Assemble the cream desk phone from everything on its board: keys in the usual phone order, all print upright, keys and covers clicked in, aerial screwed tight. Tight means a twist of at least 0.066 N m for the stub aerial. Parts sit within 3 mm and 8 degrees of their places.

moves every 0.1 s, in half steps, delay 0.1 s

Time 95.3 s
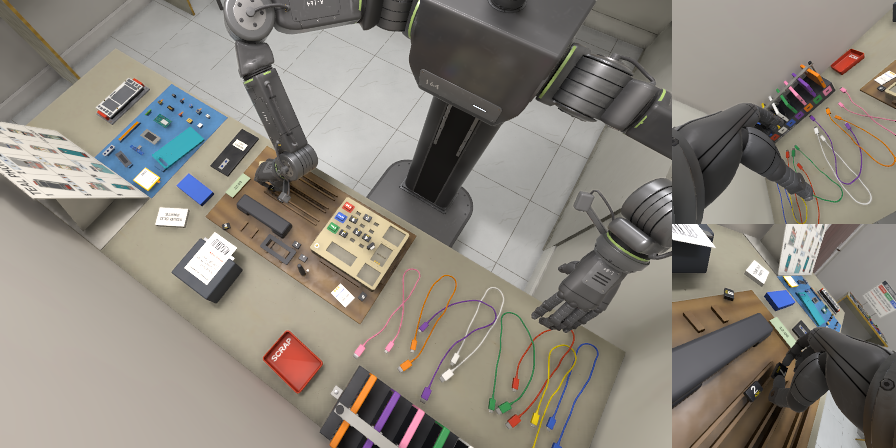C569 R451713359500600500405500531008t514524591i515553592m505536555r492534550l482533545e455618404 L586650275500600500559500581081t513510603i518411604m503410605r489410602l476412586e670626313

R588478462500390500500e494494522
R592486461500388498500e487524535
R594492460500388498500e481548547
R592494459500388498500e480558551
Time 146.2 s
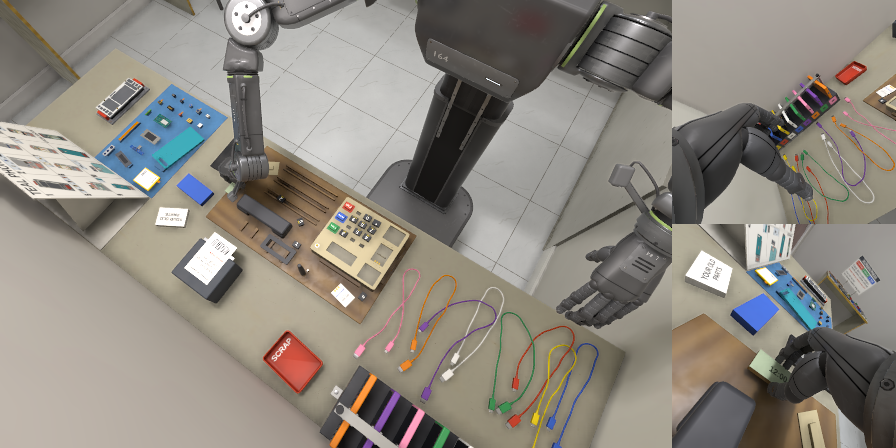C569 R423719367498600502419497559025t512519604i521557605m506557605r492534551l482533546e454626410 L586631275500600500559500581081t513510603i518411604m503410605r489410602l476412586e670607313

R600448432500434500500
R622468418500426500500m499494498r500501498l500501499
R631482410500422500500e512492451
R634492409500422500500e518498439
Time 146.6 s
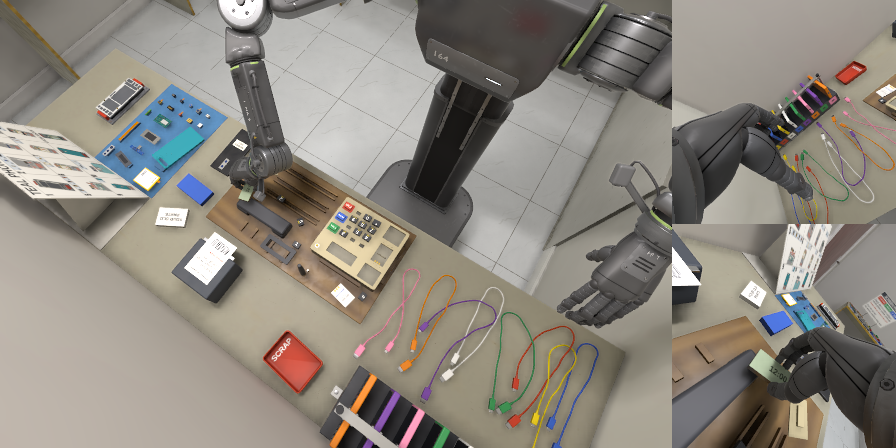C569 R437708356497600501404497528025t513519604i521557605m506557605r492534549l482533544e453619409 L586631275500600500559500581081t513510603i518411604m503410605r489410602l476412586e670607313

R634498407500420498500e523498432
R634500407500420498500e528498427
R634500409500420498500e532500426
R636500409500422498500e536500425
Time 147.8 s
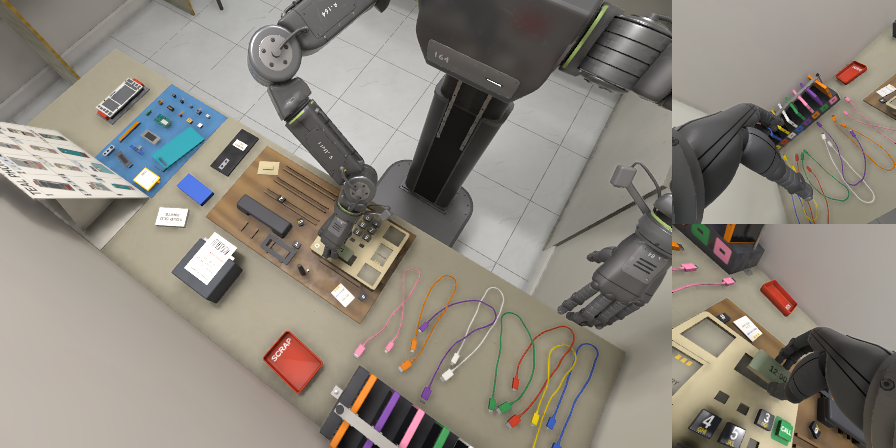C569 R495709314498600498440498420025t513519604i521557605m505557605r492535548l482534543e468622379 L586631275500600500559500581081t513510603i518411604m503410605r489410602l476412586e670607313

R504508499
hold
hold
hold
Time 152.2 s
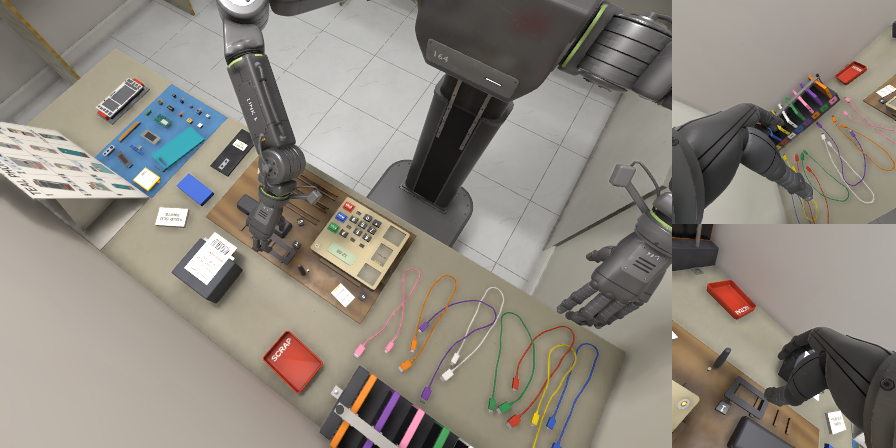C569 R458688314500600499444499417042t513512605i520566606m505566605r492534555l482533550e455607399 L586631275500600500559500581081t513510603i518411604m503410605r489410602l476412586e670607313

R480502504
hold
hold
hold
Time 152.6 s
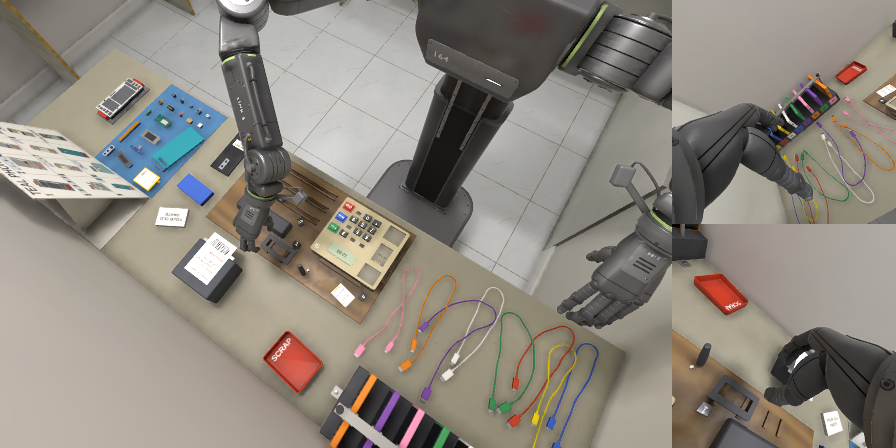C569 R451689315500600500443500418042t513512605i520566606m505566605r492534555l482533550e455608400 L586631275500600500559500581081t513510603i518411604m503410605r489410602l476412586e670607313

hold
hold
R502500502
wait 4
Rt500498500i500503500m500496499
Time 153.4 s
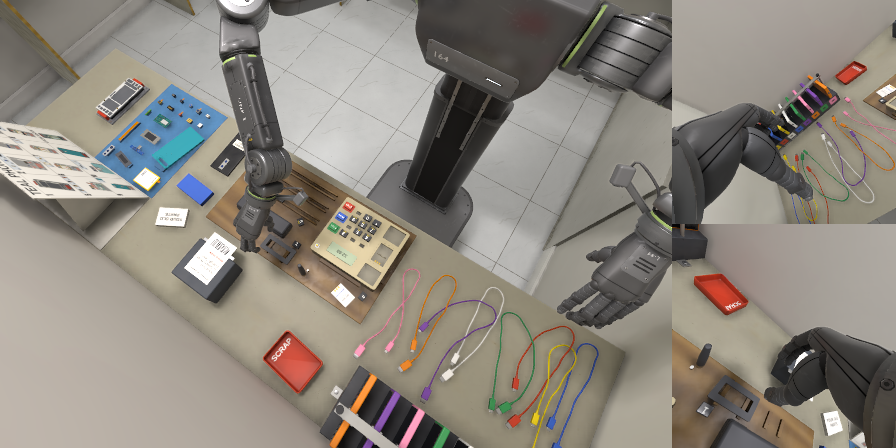C569 R451689315500600500443500418042t513512605i520566606m505566605r492534555l482533550e455608400 L586631275500600500559500581081t513510603i518411604m503410605r489410602l476412586e670607313

Rt500491501i498511501m499485490
Rt499483500i495518500m499475476
Rt500481498i495518498m500477464
Rt500486497i495511497m501488471
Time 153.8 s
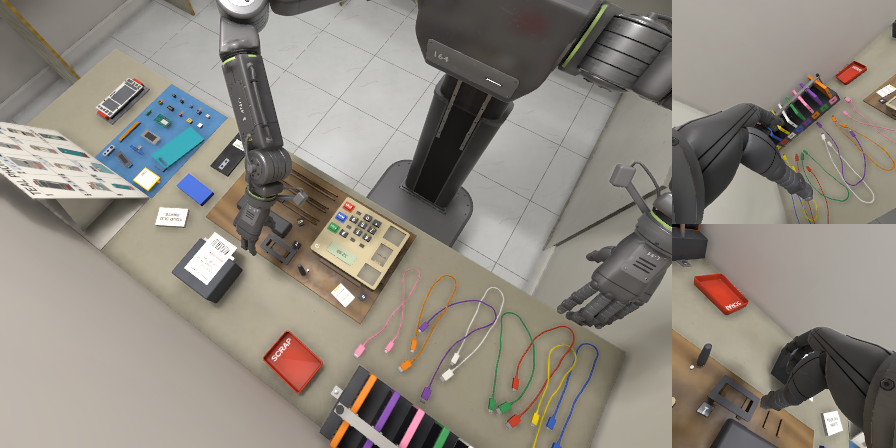C569 R451689315500600500443500418051t512500605i517582606m504545588r492534555l482533550e455608400 L586631275500600500559500581081t513510603i518411604m503410605r489410602l476412586e670607313

Rm501496483
Rt500497499m500499493
Rt500499500
hold
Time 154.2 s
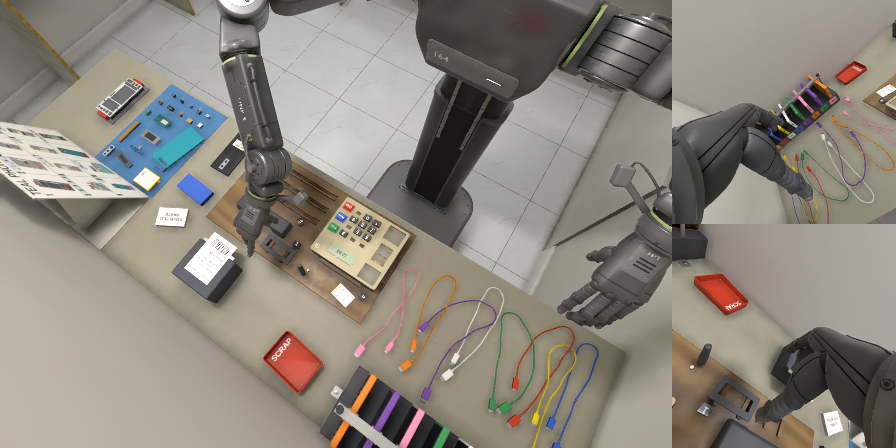C569 R451689315500600500443500418059t513490603i513586605m505537564r492534555l482533550e455608400 L586631275500600500559500581081t513510603i518411604m503410605r489410602l476412586e670607313

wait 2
R501518504t500508501i500496501
R501538504t500511498i500491496
R501552504502500500500t500514492i500489491
R500556502t500513487i500491488
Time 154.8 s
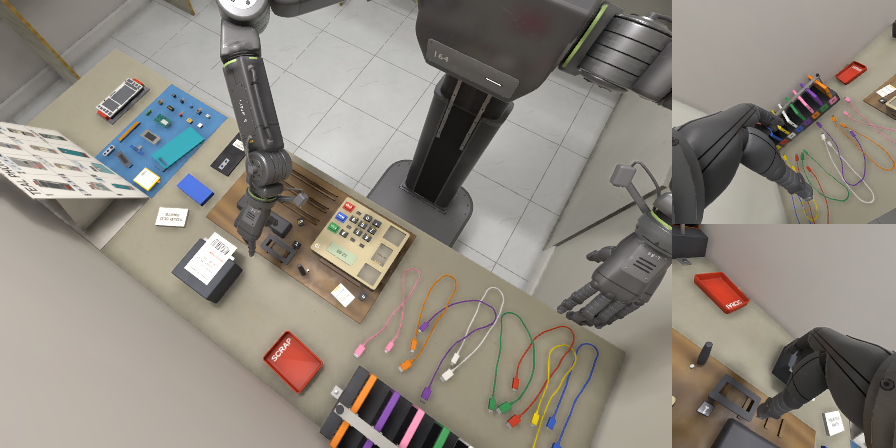C569 R451692315500600500443500418050t513496604i513581606m505537563r492534555l482533550e455609399 L586631275500600500559500581081t513510603i518411604m503410605r489410602l476412586e670607313

R500556502t500511489i500491489
R500554502t501511494i501490494
R500550502t501510498i501490497
R500546502t501511499i501491499
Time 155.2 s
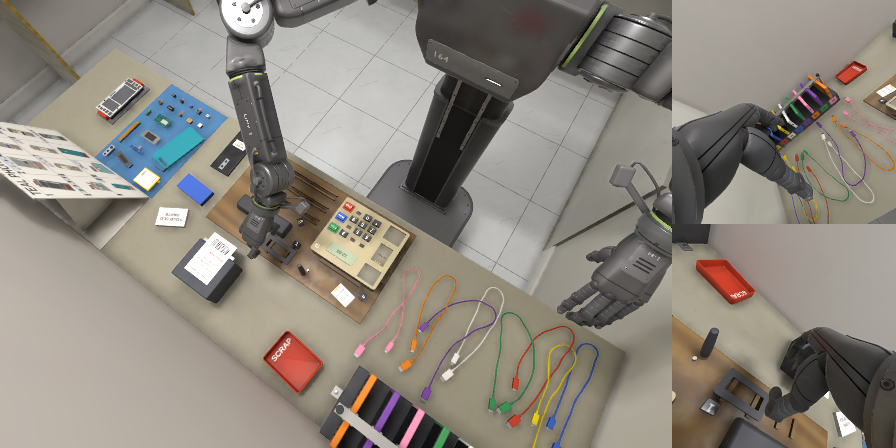C569 R451701315500600501443501418027t513512591i513566592m505537563r492534555l482533550e456616397 L586631275500600500559500581081t513510603i518411604m503410605r489410602l476412586e670607313

R500544502i501495500
R501540504i501495500
R499534504t499496500i500499500
R501530504t500497499i501495498m500500498r500500499l500501499
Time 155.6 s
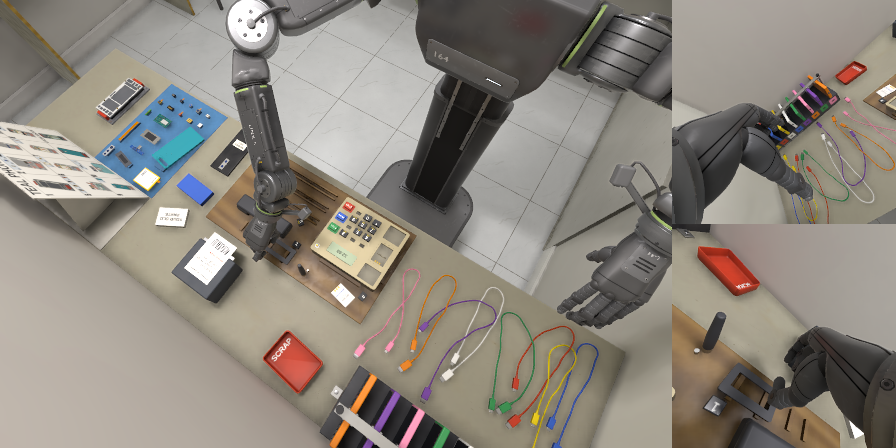C569 R451709315500600501443501418012t514523590i514558591m505537563r492534555l482533550e458621395 L586631275500600500559500581081t513510603i518411604m503410605r489410602l476412586e670607313

R500524502t501500500i500498500m501500500r499500500l501500500
R500520502t501503500
R500514502t500501501m500500501r500500501l500500501
R500510502t500502499i500497499m499500500r501500500l500500499
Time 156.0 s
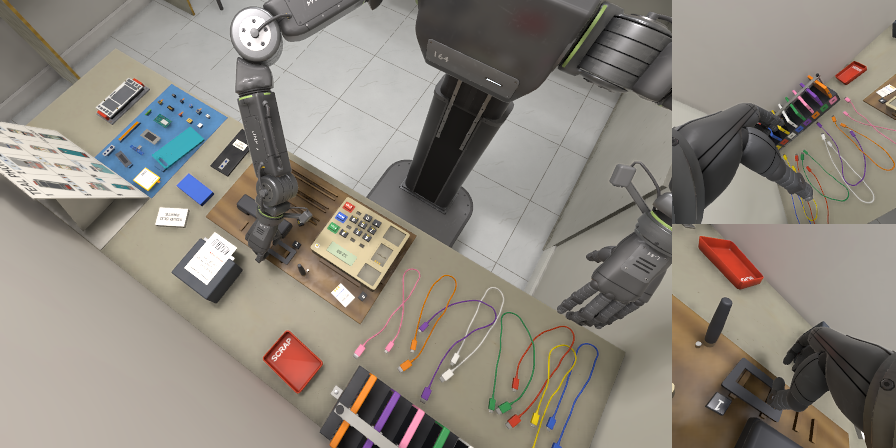C569 R451713315500600501443501418012t515521590i515555591m506537562r491534555l482533550e459624395 L586631275500600500559500581081t513510603i518411604m503410605r489410602l476412586e670607313

Rt500501500i500501500r500500501l500500501
Rt500501500i500501500l500500501
Rl500500501
hold
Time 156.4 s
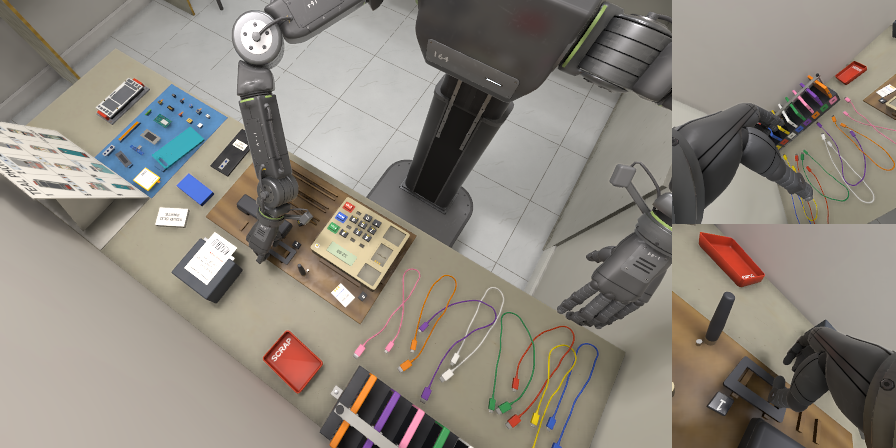C569 R451715315500600501443501418010t514523590i515555591m505537562r492534556l482533550e459625394 L586631275500600500559500581081t513510603i518411604m503410605r489410602l476412586e670607313

Rr500500499l500500499
hold
R501508504498500500500
R499526504
R499538504e512526489
R499542504e514526487
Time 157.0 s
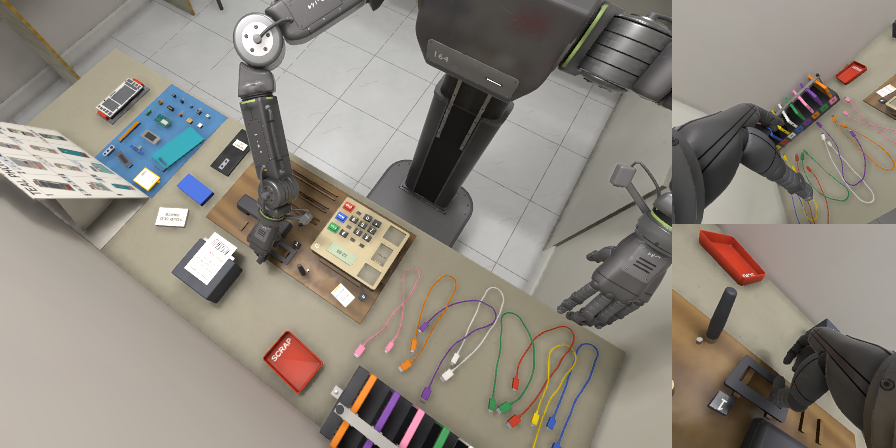C569 R451717315500600500443500418010t514523590i515555591m505537562r492534555l482533550e459627394 L586631275500600500559500581081t513510603i518411604m503410605r489410602l476412586e670607313

R500534502
R502524502
R500514502t500505500i500496500
hold
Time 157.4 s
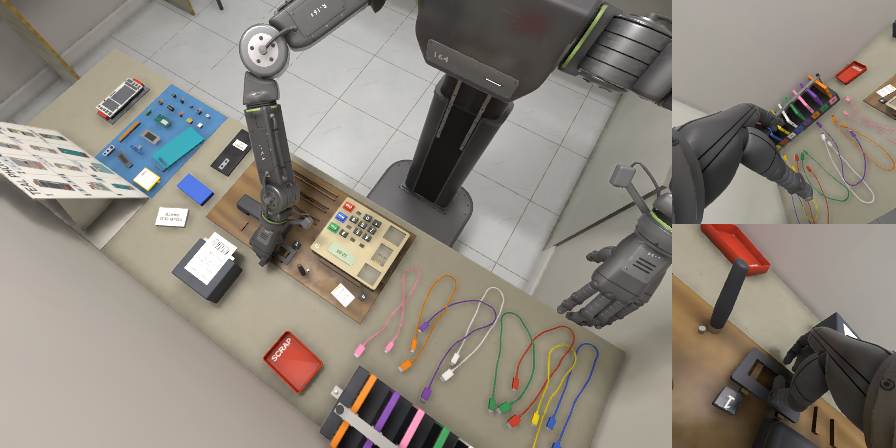C569 R451723315500600500443500418010t514523590i515555591m505537562r492534555l482533550e461630393 L586631275500600500559500581081t513510603i518411604m503410605r489410602l476412586e670607313

Ri500496500
Ri500495500
Rt500501500
Rt500501500i501495500
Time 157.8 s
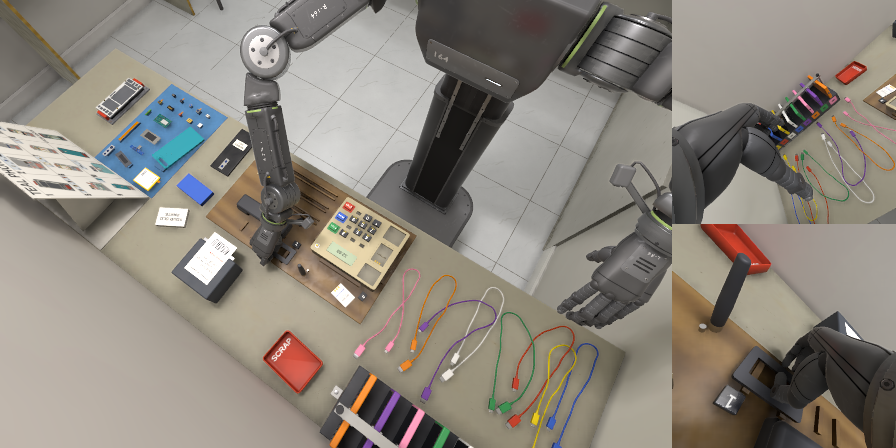C569 R451723315500600500443500418003t515528590i515551592m505537562r492534555l482533550e461631392 L586631275500600500559500581081t513510603i518411604m503410605r489410602l476412586e670607313

Rt500503500i501495500
Rt500499500i500499500
Rt500502498i500498498m500500499r500500499
Rt501503497i501497497m501500497r500500497l501500498
R500498502t501505498i501495498
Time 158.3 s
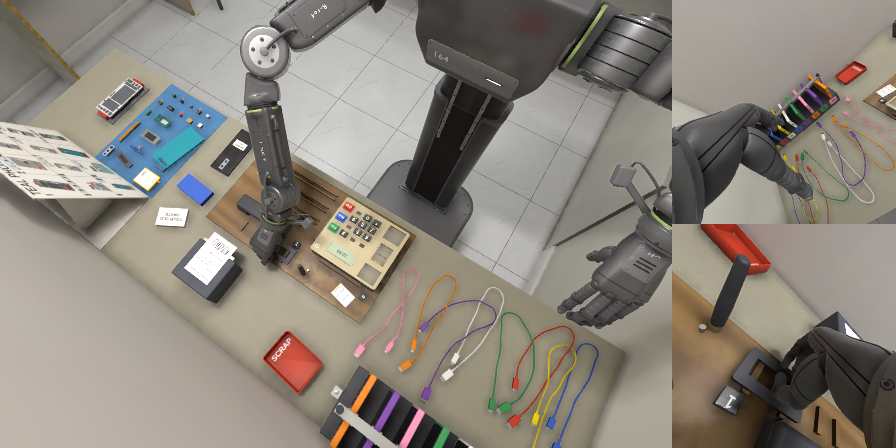C569 R451723315500600500443500418002t514528591i515548592m505537562r492534555l482533550e461631392 L586631275500600500559500581081t513510603i518411604m503410605r489410602l476412586e670607313

R500492502m500500497l501500498
R500484502t500506498m500500497r500500498l500500498
R501474504r500500498
R501454504i501495497m500500497r500500498l500500498
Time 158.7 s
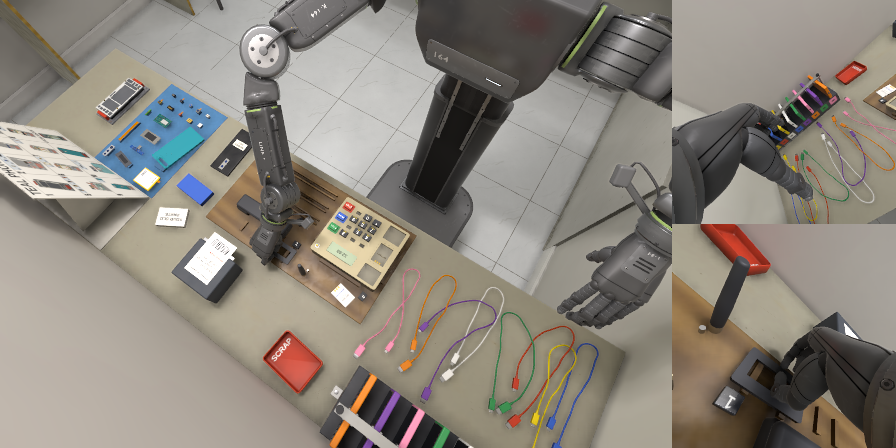C569 R451723315500600500443500418001t515528590i516547592m505537558r492534552l482533548e461631393 L586631275500600500559500581081t513510603i518411604m503410605r489410602l476412586e670607313

R500428502
R515408501m500500498r500500498l501501498e480436514
R540394498e482430514
R576402495m500501498r500501498l500501498e492440500
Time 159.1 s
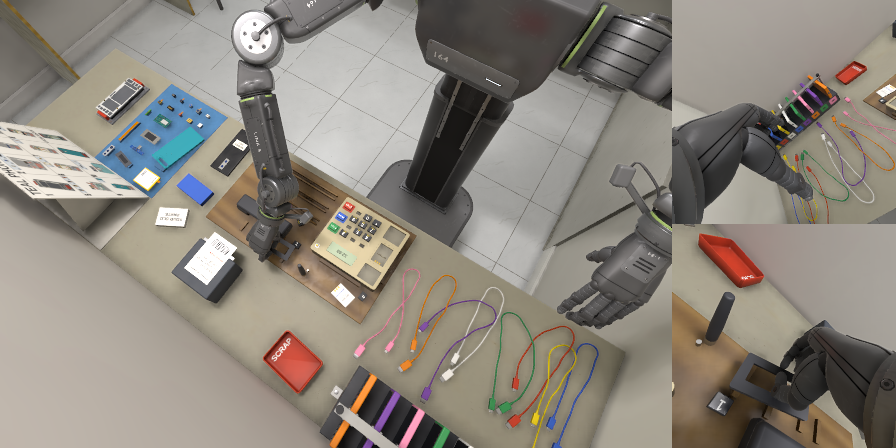C569 R452713315500600500443500418001t514528590i516547592m505537555r492534550l482533545e458624395 L586631275500600500559500581081t513510603i518411604m503410605r489410602l476412586e670607313

R612426489e504460481
R636458486e517486462
R648486484e528506447
R644512485t501506497r500501499l500501499e538524437
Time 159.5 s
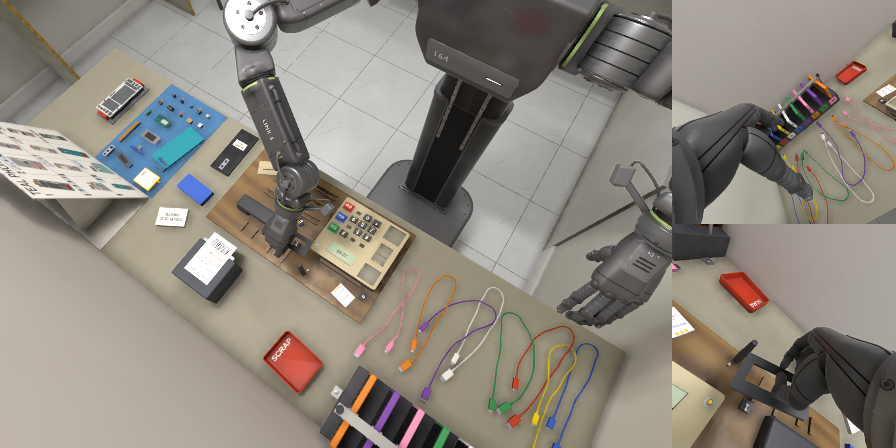C569 R467699313499600500443499418002t514528590i516547592m505538553r492534548l482534543e458617394 L586631275500600500559500581081t513510603i518411604m503410605r489410602l476412586e670607313

R630536488e544536436
R603554493
R567560497
R535554499
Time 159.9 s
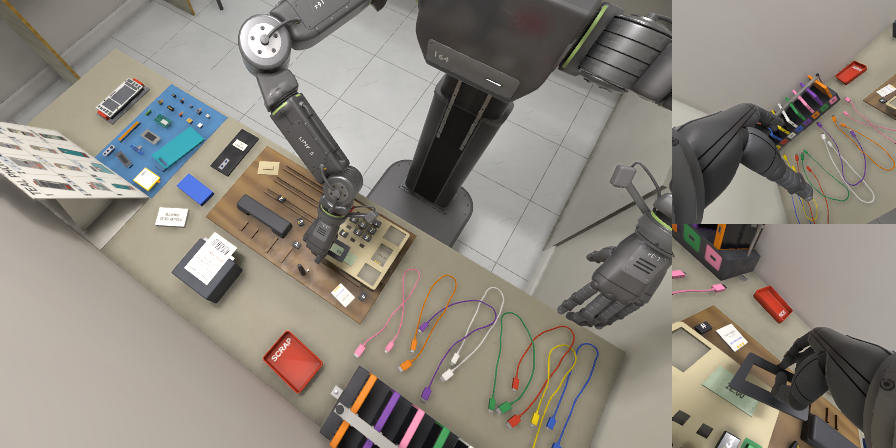C569 R489704310499600500443500418002t514528590i516547592m505538553r492535547l482535543e464622383 L586631275500600500559500581081t513510603i518411604m503410605r489410602l476412586e670607313

R515544501
R505528503
hold
R501506504
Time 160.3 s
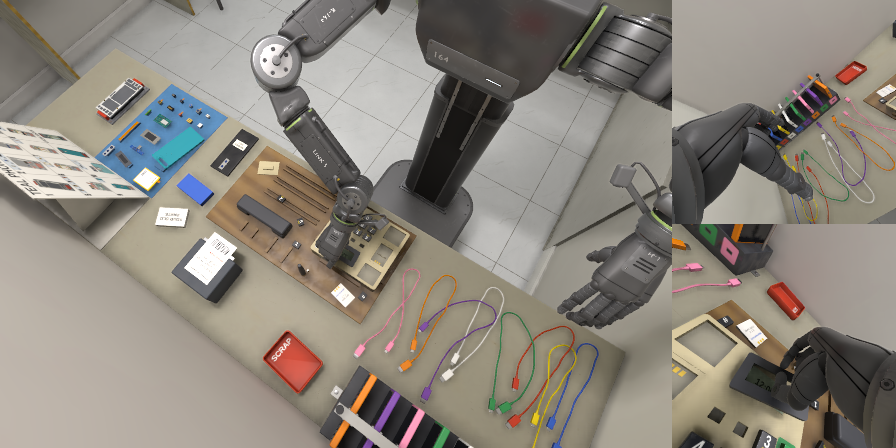C569 R494712309500600500443500418002t514528590i516547592m505538553r492535547l482535542e468628380 L586631275500600500559500581081t513510603i518411604m503410605r489410602l476412586e670607313

hold
hold
R498498502t502506498r499501500
hold
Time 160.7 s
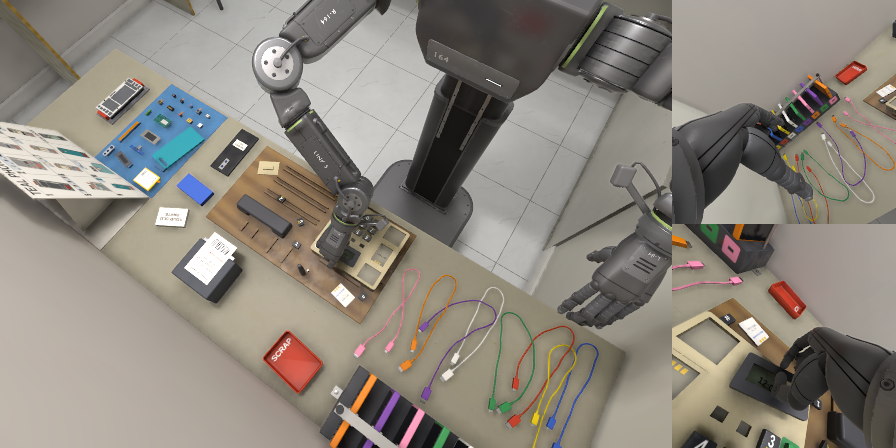C569 R494713309500600500443500418002t514528590i516547592m505538553r492535547l482535542e468629380 L586631275500600500559500581081t513510603i518411604m503410605r489410602l476412586e670607313

hold
R498498502
hold
R498498502
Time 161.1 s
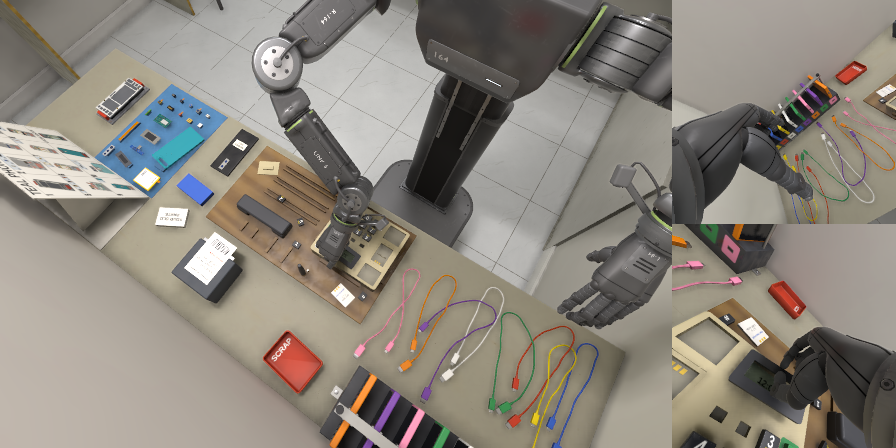C569 R494713309500600500443500418002t515528591i516547592m505538553r491536547l482535542e468628381 L586631275500600500559500581081t513510603i518411604m503410605r489410602l476412586e670607313

hold
R498498502
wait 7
R498498502498498488500
R498500502496498478500
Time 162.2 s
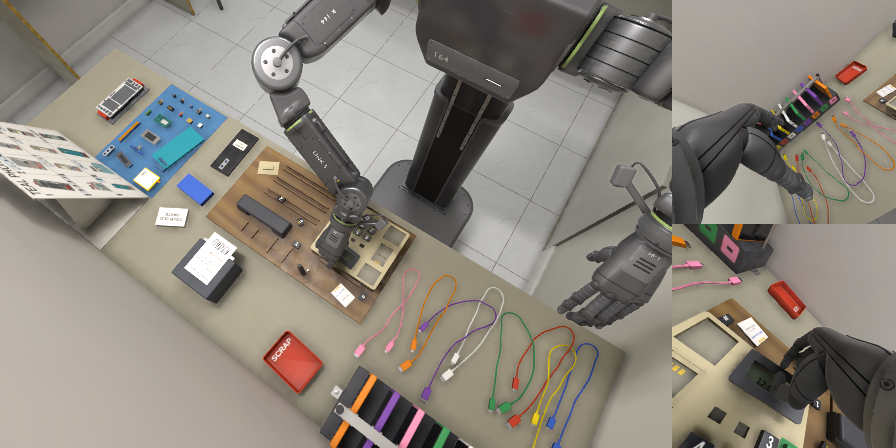C569 R493713309500600500443500418002t515528591i516547592m505538553r491536547l482535542e468628381 L586631275500600500559500581081t513510603i518411604m503410605r489410602l476412586e670607313

R496500503496496468500e481498526
R496502503496496468500
R496506503497498476500
R498512502
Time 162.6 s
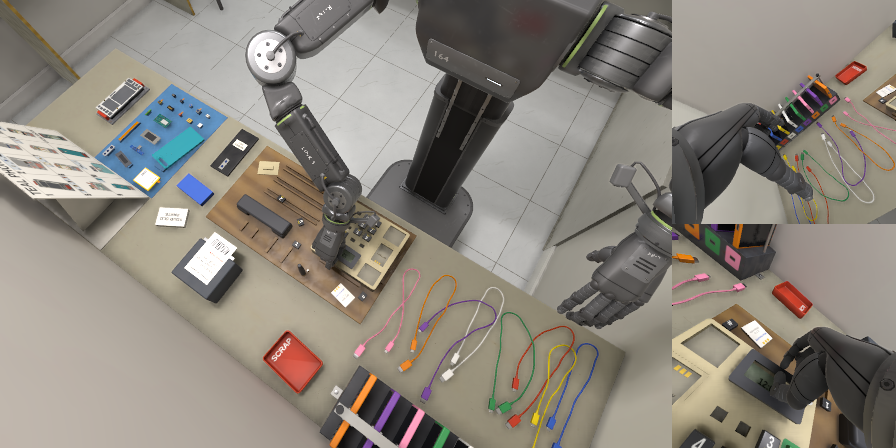C569 R493713309516599498445507417002t515528591i516547592m505538553r491536547l482535542e465628384 L586631275500600500559500581081t513510603i518411604m503410605r489410602l476412586e670607313

R500514502
R501514504500500498500
R500510502
R498506502t501505497i500496498
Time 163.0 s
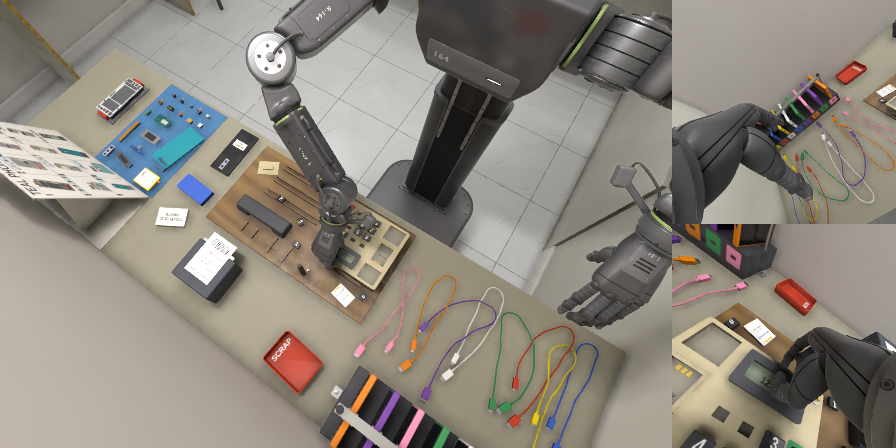C569 R494715309520598498445509417002t515528591i516547592m505538553r491536547l482535542e465630386 L586631275500600500559500581081t513510603i518411604m503410605r489410602l476412586e670607313

Rt500502499i500499499
Rt500499500i500501500
Ri500502500
Rt500497500i500503500
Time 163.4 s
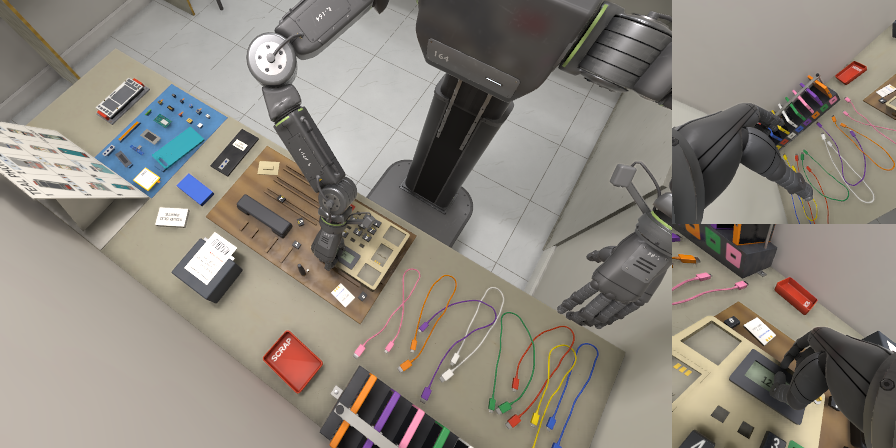C569 R493716309520598498445509417002t515528591i516548592m505538553r491536547l482535542e465630386 L586631275500600500559500581081t513510603i518411604m503410605r489410602l476412586e670607313

Rt500496500i500505500m500500502r500500501l500500501
Rt499497500i499505500m500499505r500498503l500499503
Rm500499506r501497504l501498505
R501498504t499500499m500499506r500499505l500499503
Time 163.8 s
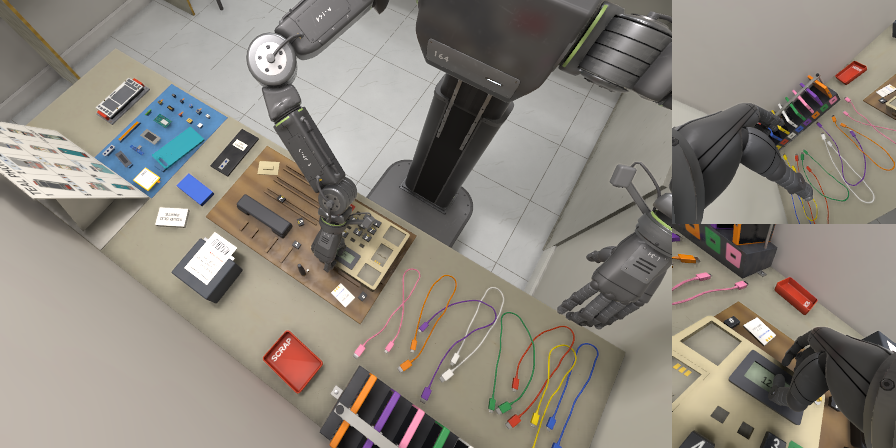C569 R493716309520598498445509417008t515524591i515553592m505537556r491535549l481534544e465630386 L586631275500600500559500581081t513510603i518411604m503410605r489410602l476412586e670607313

R501492504m500500504
R501484506501500504500t500499500i500502500m500500503r500501503l500500501
R509474516502502522500i499502500r500500502
R519470525504502540500l501500501e513482473
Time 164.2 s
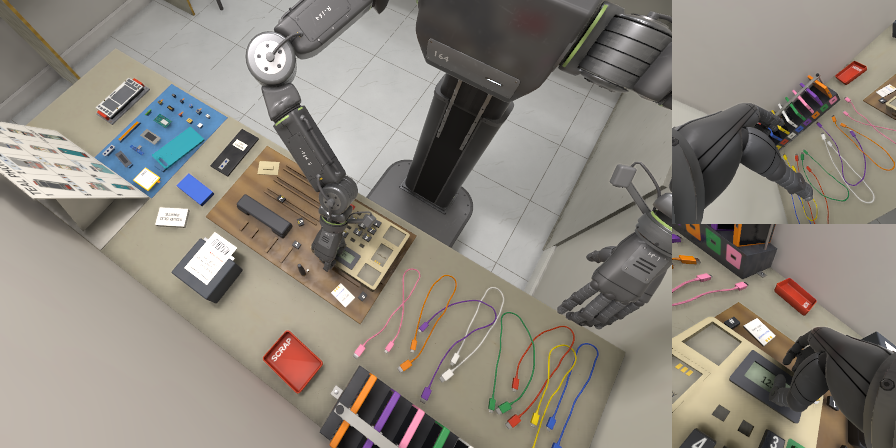C569 R494715309519598498445509417008t514524590i515554592m505536561r491534553l481534547e465630386 L586631275500600500559500581081t513510603i518411604m503410605r489410602l476412586e670607313

R519476525503502536500t500499500r500500501l500500501e515486472
R513486516501502522500r500500501l500500501
R504494507l500500501
hold
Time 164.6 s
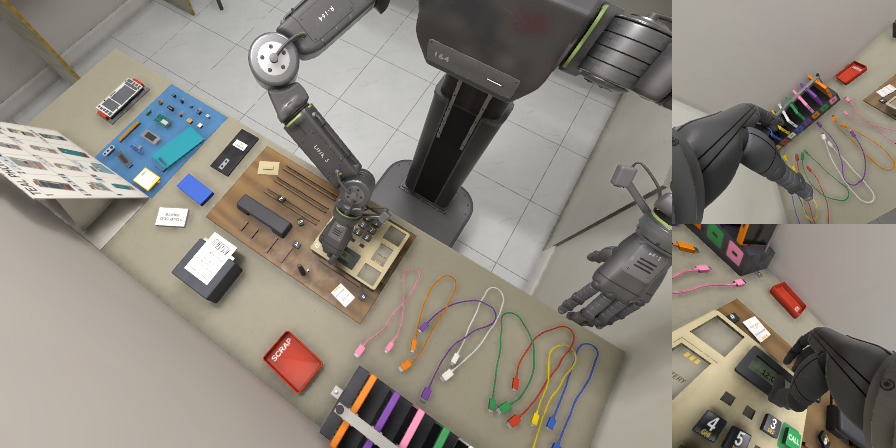C569 R496711313501600499443500417010t514523591i514556592m505536562r492534555l482533548e466628382 L586631275500600500559500581081t513510603i518411604m503410605r489410602l476412586e670607313

Rl501500501
hold
hold
hold
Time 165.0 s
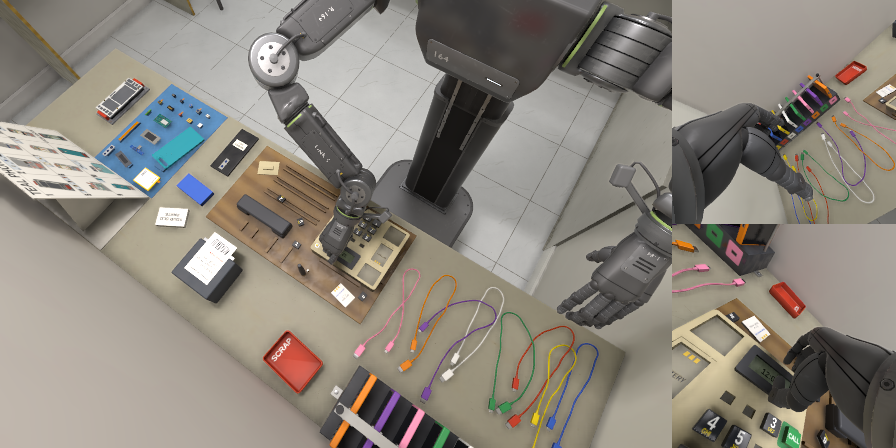C569 R496711313500600499443500418011t514523591i514556592m505536562r492534555l482533549e467628382 L586631275500600500559500581081t513510603i518411604m503410605r489410602l476412586e670607313

hold
hold
R501512504500500502500
R501524504502500502500
R501532504
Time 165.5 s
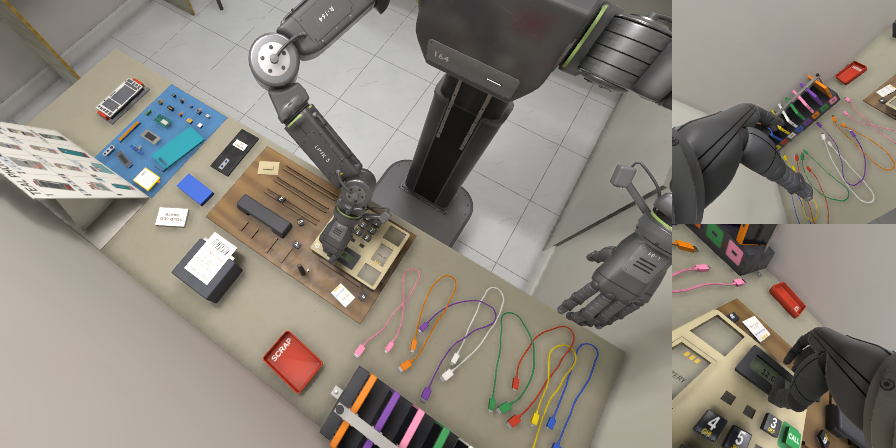C569 R496712313500600499443500418011t514523591i514556592m505536562r492534555l482533549e467628382 L586631275500600500559500581081t513510603i518411604m503410605r489410602l476412586e670607313

R500534502
R500536502
R500534502
R501534504
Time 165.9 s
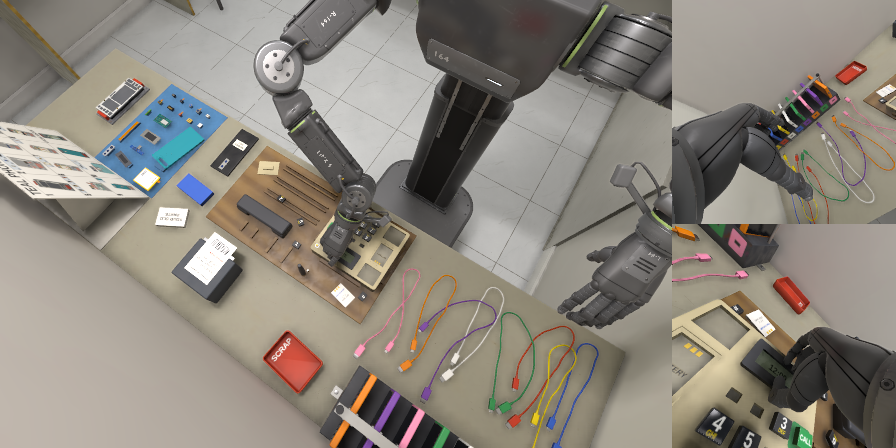C569 R496716313500600500443500418011t514523590i515556590m505536562r492534555l482533549e468631382 L586631275500600500559500581081t513510603i518411604m503410605r489410602l476412586e670607313

R501528504t500501501i500499501
R498510502t500503501i500496501m500500498r500500498l500500499e501496496
R498490502t501504501m500500497l500500498
R498472502r500500497
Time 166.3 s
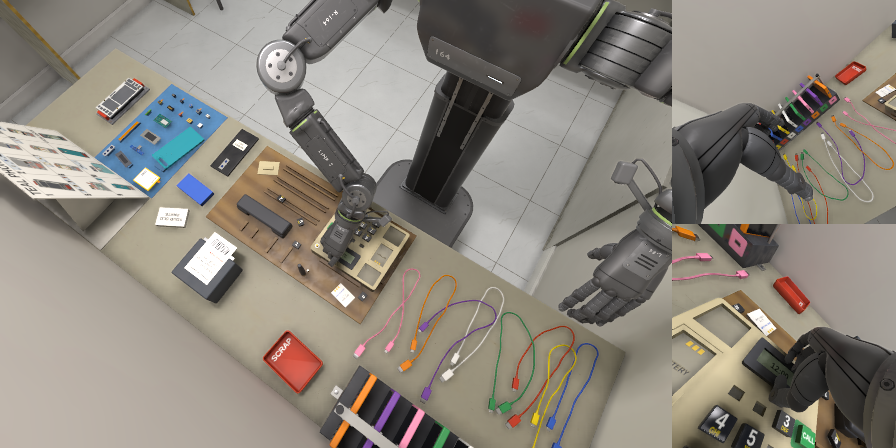C569 R496717313500600500443499418010t514524588i515557589m505536562r492534555l482533549e469632381 L586631276500600500559500581081t513510603i518411604m503410605r489410602l476412586e670607313

R501460504i500497500m500500497l501500498
R501462504t500496501i500502501m500500503r500500502l500499502
Rr500500502
R501490504l500500501
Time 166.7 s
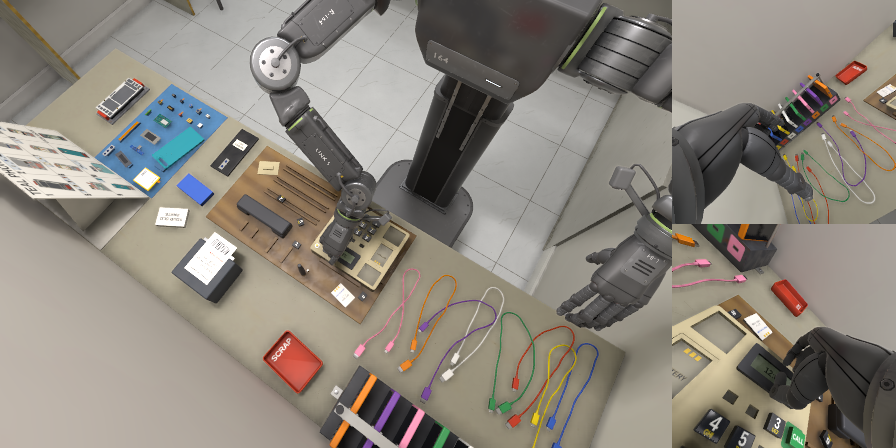C569 R496712313500600500443500418005t515527590i515553590m505536559r492534553l482533547e467628382 L586631275500600500559500581081t513510603i518411604m503410605r489410602l476412586e670607313

Rr500500501l500500501
hold
hold
Re498516511
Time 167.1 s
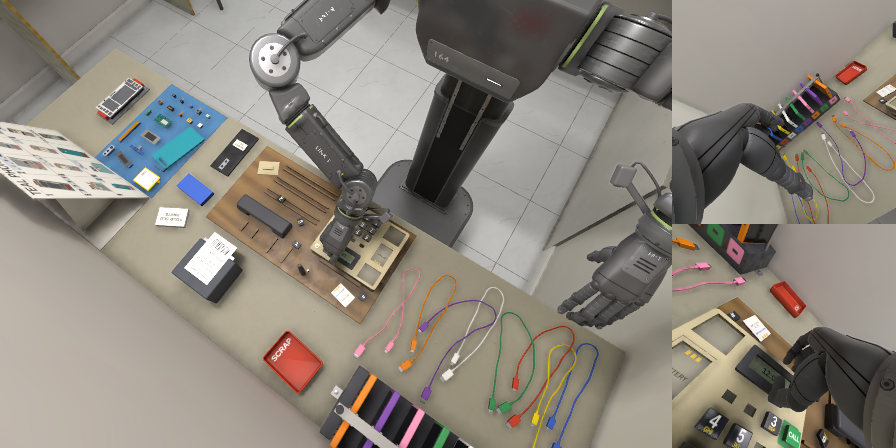C569 R496711313500600500443500418010t515523590i515555591m505536562r492534555l482533550e467628382 L586631275500600500559500581081t513510603i518411604m503410605r489410602l476412586e670607313

Re496550529
R500500502e497580547
Re504598558
Re514602560
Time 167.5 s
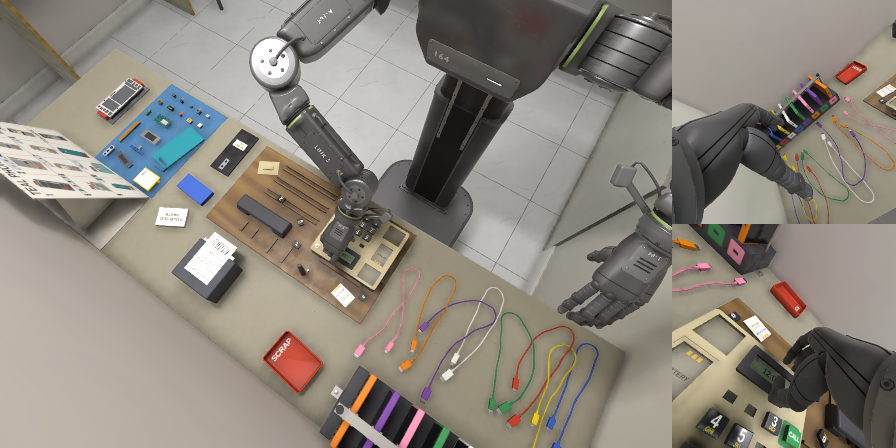C569 R496711313500600501444500417010t515523590i515555591m505536562r492534555l482532550e466634386 L586631275500600500559500581081t513510603i518411604m503410605r489410602l476412586e670607313

Re525602560
Re536602556
Re545600552
Re557596550
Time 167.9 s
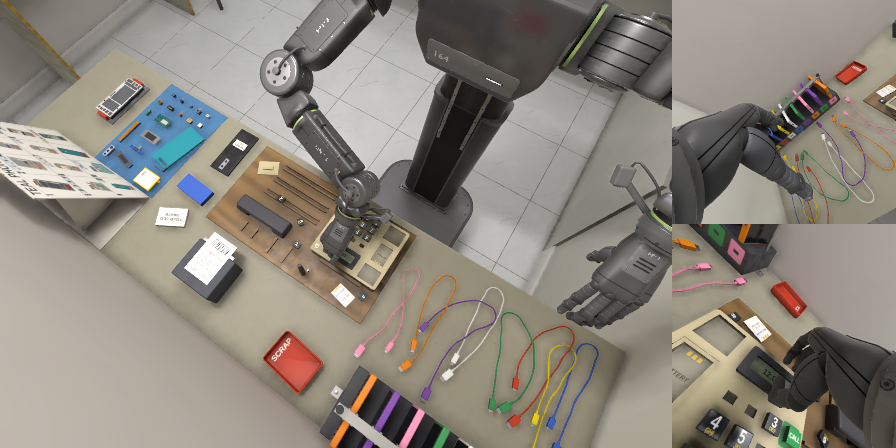C569 R496711312500600501444501417010t515523590i515555591m505536562r492534555l482532550e470651395 L586631275500600500559500581081t513510603i518411604m503410605r489410602l476412586e670607313

Re566592544
R497500505t499497500i499504500e569582539
R492498510498500500500t499495500i499505500e547554531
R486494513498494500500e518524527
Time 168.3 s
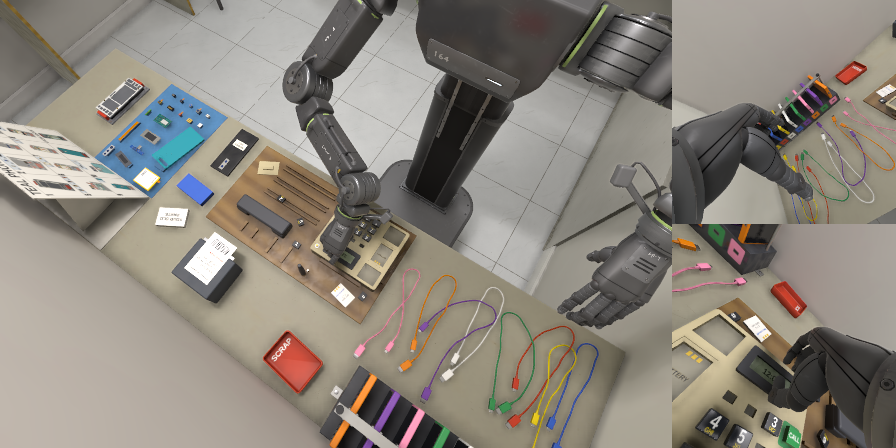C569 R496711313500600501444501417011t515522590i515556591m505536562r492534555l482532550e480666402 L586631275500600500559500581081t513510603i518411604m503410605r489410602l476412586e670607313

R478492523498482500500e483498534
R464494536498466500500
R444496556500444500500
R425500574500422500500
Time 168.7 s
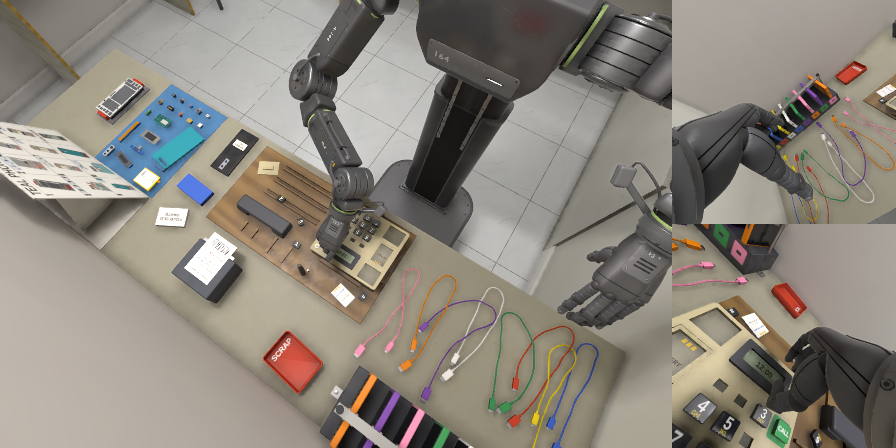C569 R493710316500600500451500413018t514518590i514560591m505536562r492534555l482532550e480668408 L586631275500600500559500581081t513510603i518411604m503410605r489410602l476412586e670607313

R410500590500404500500
R402498600500396498500
R395496603500394498500
R392494600499396496500
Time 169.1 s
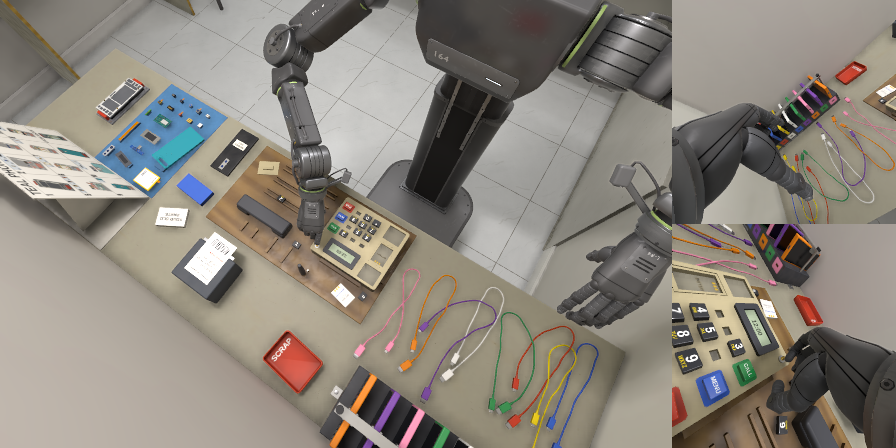C569 R480711329499600501499501400018t514518590i514560591m505536562r492534555l482532550e465655424 L586631275500600500559500581081t513510603i518411604m503410605r489410602l476412586e670607313

R393494595497398496500
R400496590497402496500
R418500578495412497500
R437506562497428496500
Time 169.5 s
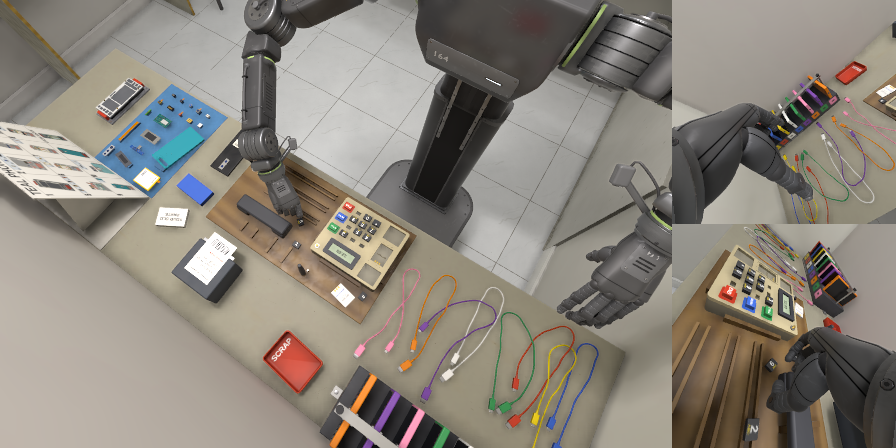C569 R463711346499600501555502416018t514518590i514560591m505536562r492534555l482532550e458643433 L586631275500600500559500581081t513510603i518411604m503410605r489410602l476412586e670607313

R458514543499448496500
R475518528502464498500
R489514515502480500500
hold
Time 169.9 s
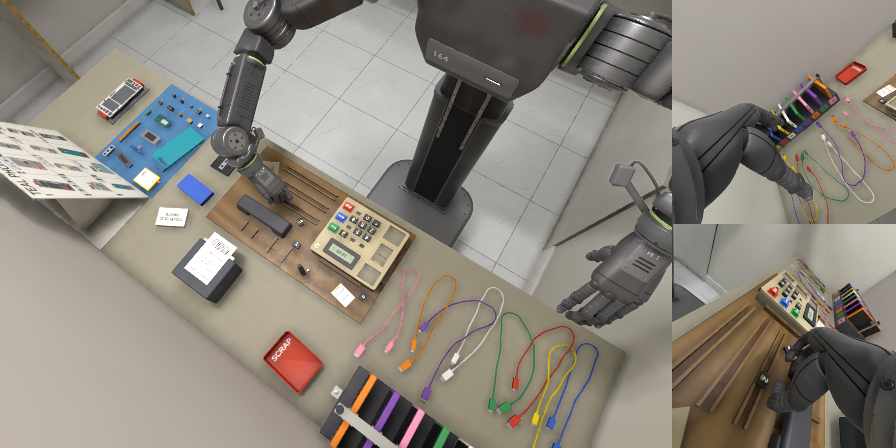C569 R454713354501600500580499440018t514518590i514560591m505536562r492534555l482532550e458644431 L586631275500600500559500581081t513510603i518411604m503410605r489410602l476412586e670607313

R501502504500496500500
hold
hold
hold
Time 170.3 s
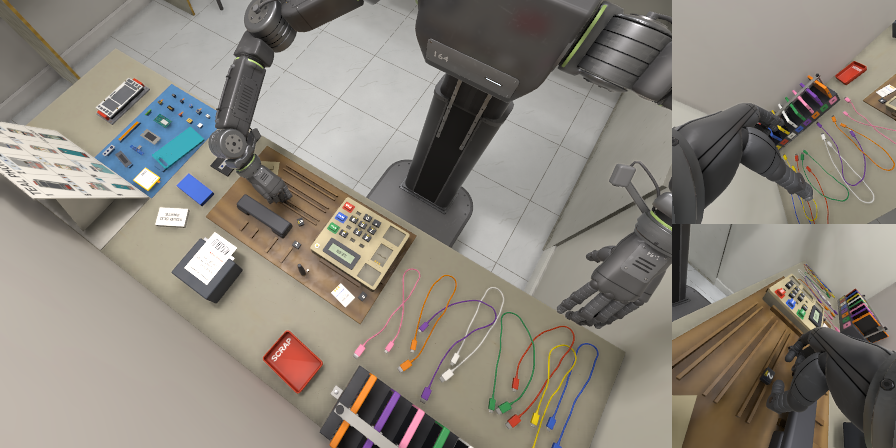C569 R454714355501600500583499444018t514518590i514560591m505536562r492534555l482532550e459645430 L586631275500600500559500581081t513510603i518411604m503410605r489410602l476412586e670607313

R502518500
R504534499500500502500
R504544501
R502540502
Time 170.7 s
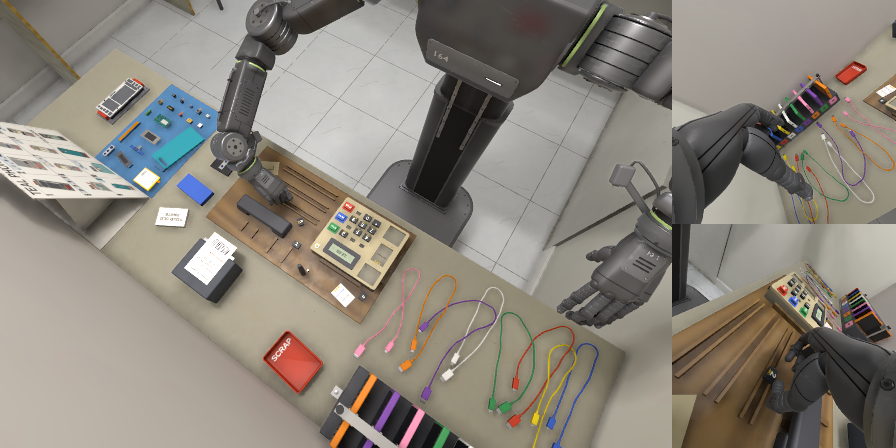C569 R454717354500600500583500444018t514518590i514560591m505536562r492534555l482532550e459646429 L586631275500600500559500581081t513510603i518411604m503410605r489410602l476412586e670607313

R502528502
R500518502t500503500i500497500
Rt501505500i501495500
R500504502
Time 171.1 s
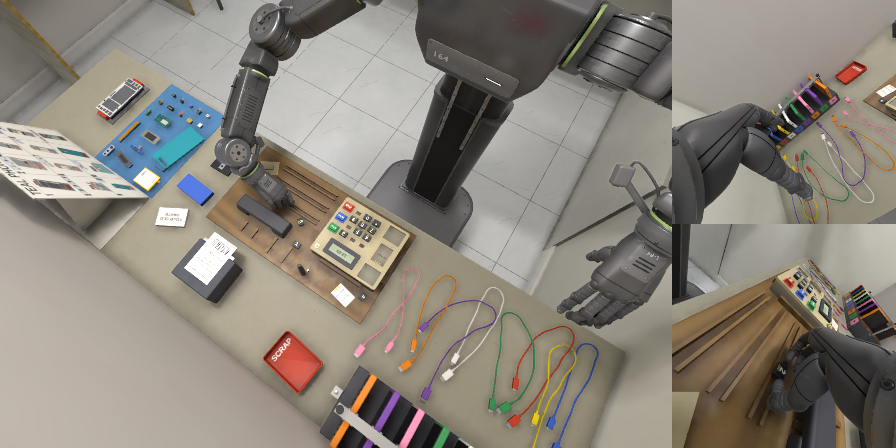C569 R454722354500600500583500444016t514519590i514559591m505536562r492534555l482532550e461648427 L586631275500600500559500581081t513510603i518411604m503410605r489410602l476412586e670607313

Ri501495500
Rt500502500i500495500
Ri500495500
Rt500498500i500499500
